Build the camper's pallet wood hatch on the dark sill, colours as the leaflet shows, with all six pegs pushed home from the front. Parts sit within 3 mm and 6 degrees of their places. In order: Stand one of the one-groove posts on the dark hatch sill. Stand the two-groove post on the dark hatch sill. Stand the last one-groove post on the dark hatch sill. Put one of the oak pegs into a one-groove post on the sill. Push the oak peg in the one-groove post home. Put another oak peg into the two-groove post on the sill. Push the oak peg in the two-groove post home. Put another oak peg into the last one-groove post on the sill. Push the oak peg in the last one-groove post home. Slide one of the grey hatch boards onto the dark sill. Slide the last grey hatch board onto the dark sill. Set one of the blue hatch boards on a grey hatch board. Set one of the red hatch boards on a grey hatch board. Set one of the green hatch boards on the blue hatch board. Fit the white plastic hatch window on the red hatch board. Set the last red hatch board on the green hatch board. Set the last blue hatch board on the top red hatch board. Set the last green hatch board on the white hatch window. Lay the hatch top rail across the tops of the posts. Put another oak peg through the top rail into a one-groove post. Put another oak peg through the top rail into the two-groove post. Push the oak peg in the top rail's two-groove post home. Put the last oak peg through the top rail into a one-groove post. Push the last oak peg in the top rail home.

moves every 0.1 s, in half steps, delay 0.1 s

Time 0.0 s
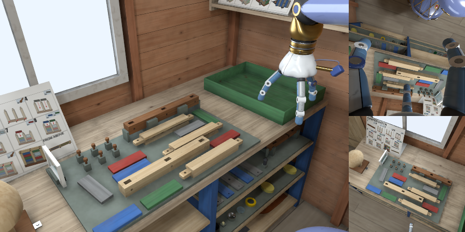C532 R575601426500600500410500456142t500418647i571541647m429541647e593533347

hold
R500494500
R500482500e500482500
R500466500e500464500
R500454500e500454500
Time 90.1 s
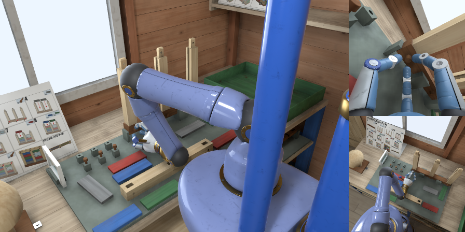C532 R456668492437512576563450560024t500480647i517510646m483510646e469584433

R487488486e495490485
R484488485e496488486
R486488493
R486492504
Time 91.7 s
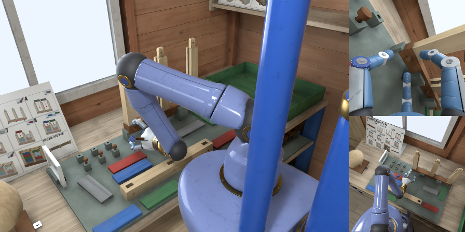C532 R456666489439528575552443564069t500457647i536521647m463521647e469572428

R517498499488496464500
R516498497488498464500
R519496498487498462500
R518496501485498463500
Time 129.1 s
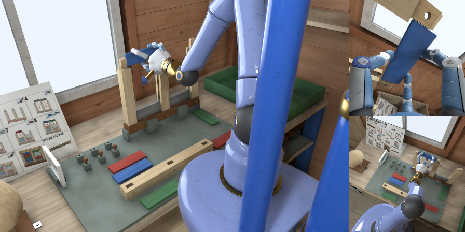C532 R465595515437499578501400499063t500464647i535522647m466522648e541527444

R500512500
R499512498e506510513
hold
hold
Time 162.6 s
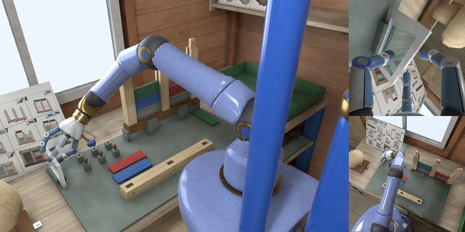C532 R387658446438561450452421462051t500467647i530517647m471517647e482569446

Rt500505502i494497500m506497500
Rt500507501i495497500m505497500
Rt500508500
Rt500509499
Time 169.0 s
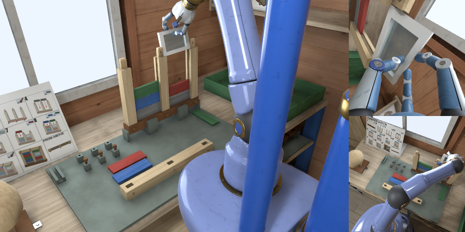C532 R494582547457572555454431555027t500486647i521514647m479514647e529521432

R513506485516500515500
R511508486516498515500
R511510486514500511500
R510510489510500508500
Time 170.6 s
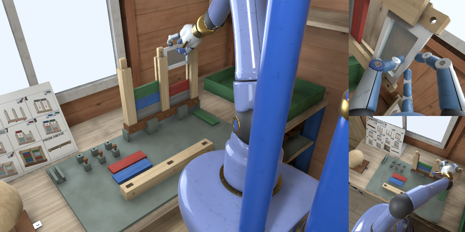C532 R498602543448557564464418544027t500486647i521514647m479514647e538521434

R502566499
R499562498502500499500
R499552498
R499538498
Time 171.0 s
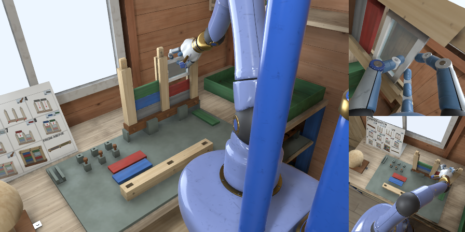C532 R498613543449557565463418543027t500486647i521514647m479514647e537525441

R502526499
R500512500
R500504500
hold
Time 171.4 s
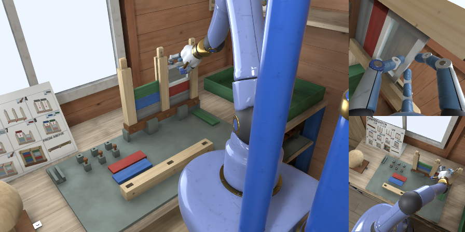C532 R498617543449557564463418543028t500486647i521515647m478514647e537527443

hold
Rt500508496i498495499m500499500
R501500497t500499500i499500500m500499500
Ri501500500m499500500
R502498499t500498500i502500500m498500500
R502498499t500498500i503500500
R503496497t500498500i504501500m497501500
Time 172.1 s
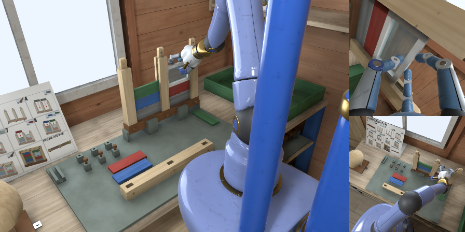C532 R498617543449557564463418543031t500484647i522516647m477516647e537526442

R507492490t500488499i509503499m492503499
R516486482t500482499i513505499m488505499
R534488469t500479500i515507500m485507500
R543498456497498499500t500480500i516508500m484508500
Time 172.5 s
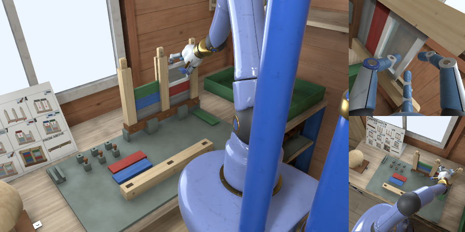C532 R502615539449557565463418543058t500467647i534520646m467520646e539524439

R524522438490498493500t500486500
R491546425485498487500i506503500m494503500
R461560417482498484500i501500500m499500500
R449560418481500482500i498499500m502499500
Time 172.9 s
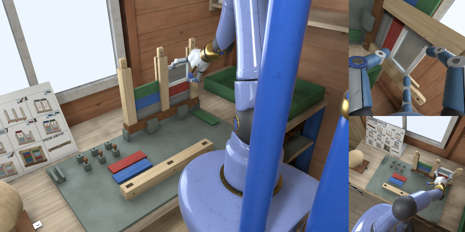C532 R503621526452564560458423548082t500454647i544525646m456525647e538521433

R442558419481502482500i497498500m503498500
R439556420478502481500
R437556421478502481500
R435558422478502481500m501500500
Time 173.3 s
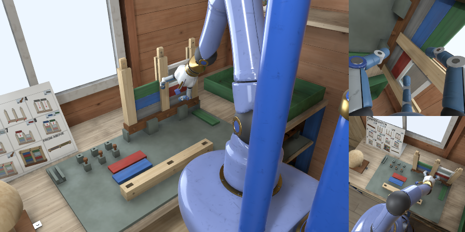C532 R491633509461577550450436559079t500453647i542524646m459523647e530520431

R433558423478502481500
R432558426478502481500
R431558428478500481500
R430560429476500480500
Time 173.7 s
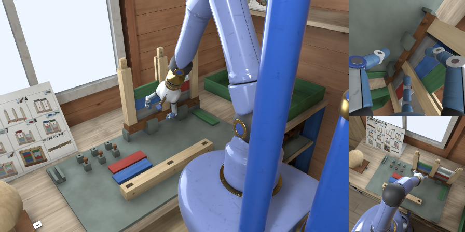C532 R478646493473588538444453568078t500453647i541524647m459524647e519524432

R429560432476500480500
R426560435474500481500
R423560439473500480500
R423558443471500480500
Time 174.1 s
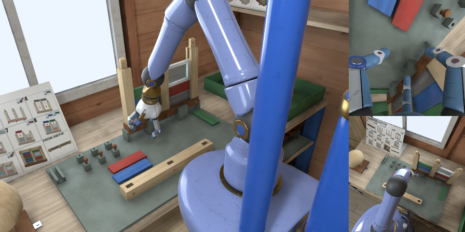C532 R461660477488597519438478576078t500453647i541524647m459524647e510534441

R428554450474500481500
R440548455477500484500
R454534468484500490500
R471522480489500494500
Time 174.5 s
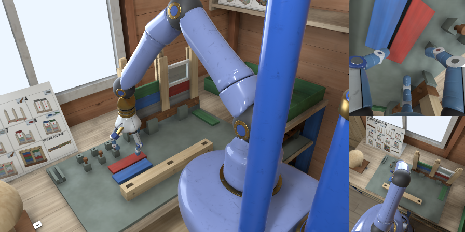C532 R448670467500600503437498578078t500453647i541524647m459524647e500547448

R486510489
R497504497
R500500500
Re505504506
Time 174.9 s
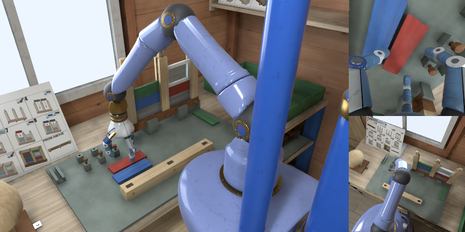C532 R446672466501600500437501578078t500453647i541524647m459524647e498550449

hold
hold
R500508500
R499516498
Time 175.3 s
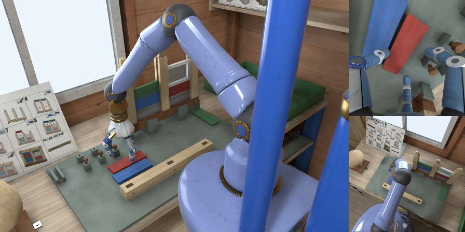C532 R446672466501600500437500578078t500453647i541524647m459524647e499551450

R499522498
R499520498
R498516501
R497512503
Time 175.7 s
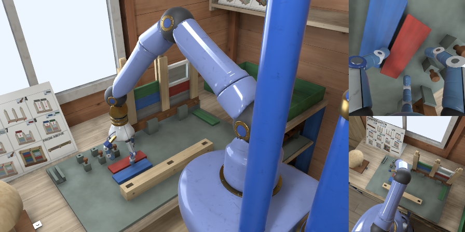C532 R446676466501600500437501578079t500453646i541524647m459524647e497553450

hold
hold
R496510506501500502500
R493510510
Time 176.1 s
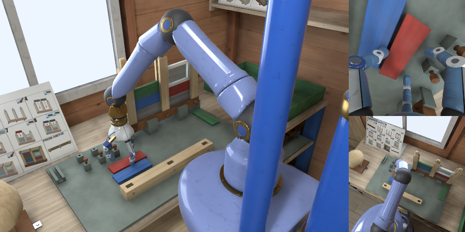C532 R446676466502600499437502578079t500452646i541524647m459524647e497554451

R490508511
R492508510t500504501
R499508503t500503501
R505506496
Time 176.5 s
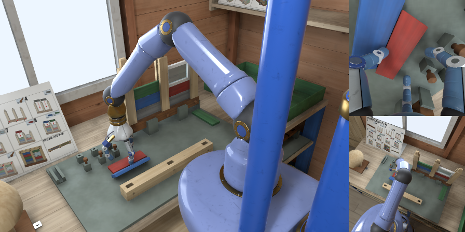C532 R444677468502600498437502578080t500451647i541524647m459524647e497556452

R503510497t500504500
R502514499
Rt500501500
hold
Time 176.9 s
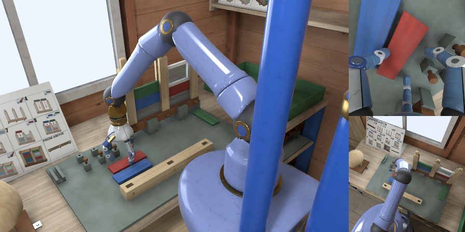C532 R445677467502600498437503578077t500455646i541524647m459524647e497555452

Rt500500501
hold
R501508502t500499501
R501496502503500501500
R502482499501500502500t500499501
R507474497t500499501
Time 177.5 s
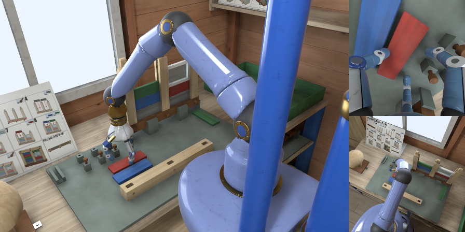C532 R445676467502600498437503578078t500454647i541524647m459524647e498554452

R511472495503500503500
R509484496
Rt500500499
hold
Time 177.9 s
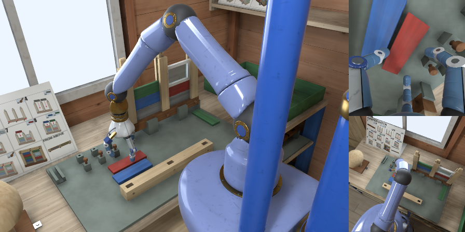C532 R447672466501600500437501578078t500453647i541524647m459524647e499550450

hold
R499508498
R499516498
R498520501
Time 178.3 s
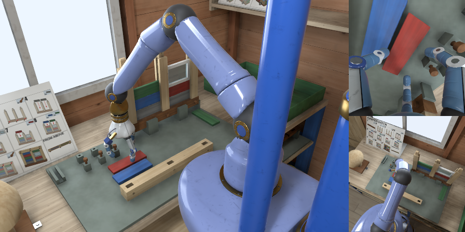C532 R446674466501600500437501578078t500453646i541524647m459524647e499551450

R500520500
R498516501
R497510503
hold
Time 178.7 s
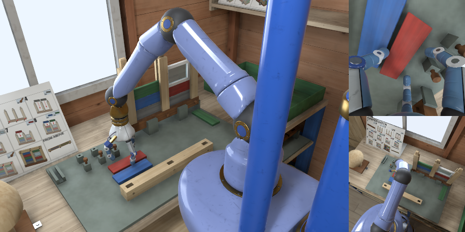C532 R446676466501600499437501578079t500452646i541524647m459524647e497553451

R499508503t500501501
R497508503
R494508507
R493504510
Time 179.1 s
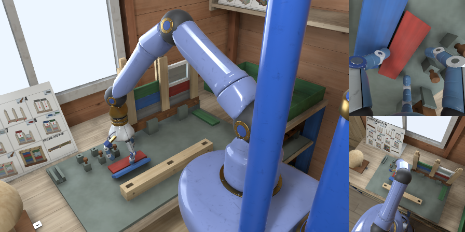C532 R445677467502600499437502578079t500453647i541524647m459524647e497555451

R492504510
R496504502
R502504495
R502508495t500504500
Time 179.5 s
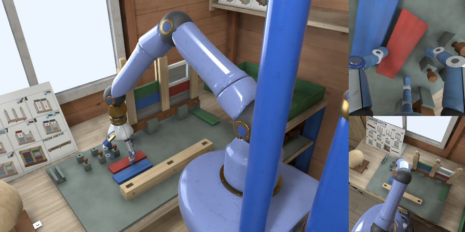C532 R445677467502600499437502578080t500451647i541524647m459524647e497555452

R498512496
hold
R496510500503500503500t500502501
hold
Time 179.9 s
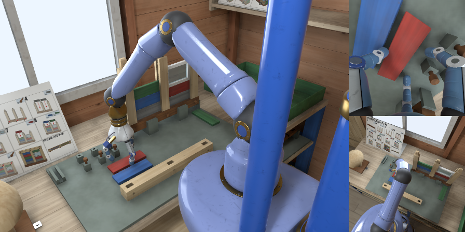C532 R444679467501600500437501577078t500454647i541524647m459524647e496556451

Rt500501500
Rt500499500
hold
Rt500512500i493496500m507496500
hold
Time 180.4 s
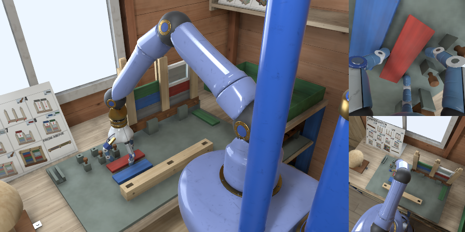C532 R445679467501600500437500578076t500455647i540523647m460523647e496555451

hold
Rt500508499i496497500m504497500
Rt500511497i495495500m505494499
Rt500514496i493493500m506492499
Rt500516495i493491499m507490498
Rt500518495i493489498m507488498
